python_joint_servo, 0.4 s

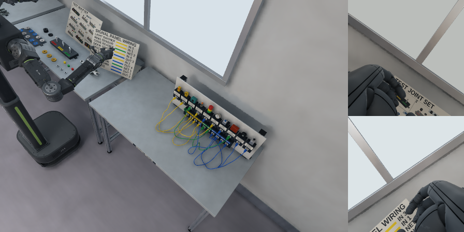R joints -40 72 45 113 99 -21 59, 506 -400 390, 55 79 -26, 82 -57 0, 14, tips 14 20 91, 14 58 92, 5 37 63, -8 33 55, -18 33 50. L joints 39 104 -56 113 56 8 118, 506 401 389, 56 -79 -26, -82 -57 0, 14, tips 14 -21 91, 14 -58 91, 5 -37 62, -8 -33 56, -18 -33 50. Torso joints 801. Base. Camera -267 -1481 1390, 52 31 -79, 64 -76 13
right.servo_j([-0.701, 1.252, 0.780, 1.967, 1.734, -0.372, 1.036])
right.gripper.move(0.014)
right.move_thumb(0.014, 0.020, 0.091)
right.move_index(0.014, 0.058, 0.092)
right.move_middle(0.005, 0.037, 0.063)
right.move_ring(-0.008, 0.033, 0.055)
right.move_little(-0.018, 0.033, 0.050)
left.servo_j([0.687, 1.824, -0.969, 1.978, 0.979, 0.141, 2.057])
left.gripper.move(0.014)
left.move_thumb(0.014, -0.021, 0.091)
left.move_index(0.014, -0.058, 0.091)
left.move_middle(0.005, -0.037, 0.062)
left.move_ring(-0.008, -0.033, 0.056)
left.move_little(-0.018, -0.033, 0.050)
torso.move(0.801)
base.move(0.000, 0.000, 0.000)

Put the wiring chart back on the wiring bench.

right.servo_j([-0.698, 1.267, 0.766, 1.958, 1.738, -0.361, 1.037])
right.move_ring(-0.009, 0.033, 0.055)
right.move_little(-0.018, 0.033, 0.049)
left.servo_j([0.663, 1.813, -0.946, 1.966, 0.964, 0.138, 2.072])
left.move_index(0.014, -0.059, 0.091)
left.move_little(-0.018, -0.033, 0.049)
base.move(0.017, 0.003, 0.001)
